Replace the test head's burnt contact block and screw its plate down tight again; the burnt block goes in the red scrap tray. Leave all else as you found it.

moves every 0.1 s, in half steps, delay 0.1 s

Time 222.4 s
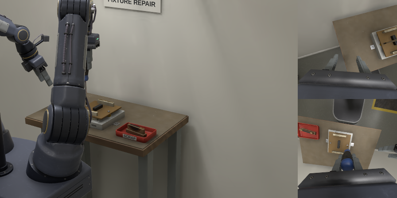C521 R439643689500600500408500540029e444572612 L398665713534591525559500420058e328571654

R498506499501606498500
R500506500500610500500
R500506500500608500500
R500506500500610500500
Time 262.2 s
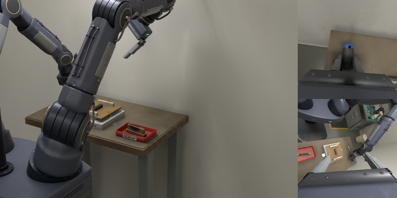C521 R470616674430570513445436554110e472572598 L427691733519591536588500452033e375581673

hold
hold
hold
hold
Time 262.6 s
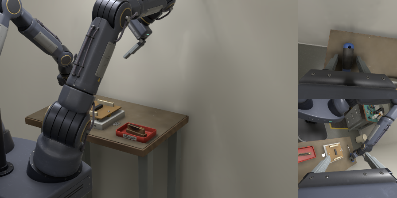C521 R470616674430570513445436554110e472572598 L427691733519591536588500452058e375581673

hold
hold
hold
L497498501
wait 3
L497488493
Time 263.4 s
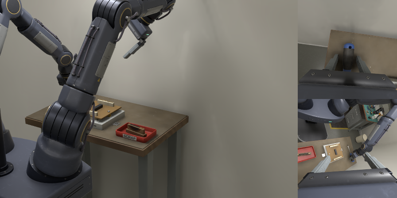C521 R470616674430570513445436554110e472572598 L427691734519591536588500452058e375582674

L493474489
L489454479
L486434473500500500540
L485418470500500500540
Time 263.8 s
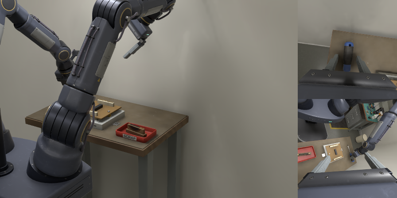C521 R470616674430570513445436554110e472572598 L425684731519591536588500452058e372578671

L485412470500500500540
L486416473500500500540
L487426476500500500539
L490444482
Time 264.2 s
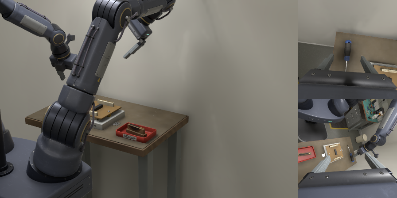C521 R470616674430570513445436554110e472572598 L422666725519591536588500452093e362570661

L493464489
L496482495
hold
hold
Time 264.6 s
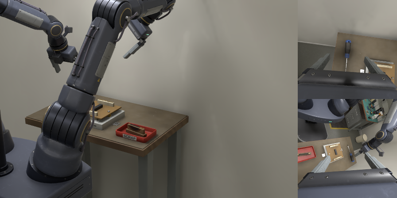C521 R470616674430570513445436554110e472572598 L421659723519591536588500452110e357568657

hold
hold
hold
hold
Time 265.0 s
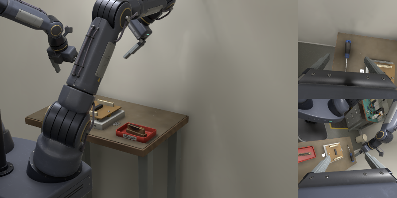C521 R470616674430570513445436554110e472572598 L421659723519591536588500452110e357568657

hold
hold
hold
hold
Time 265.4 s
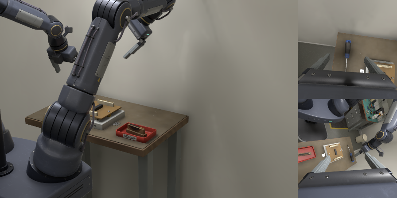C521 R470616674430570513445436554110e472572598 L421659723519591536588500452110e357568657

done
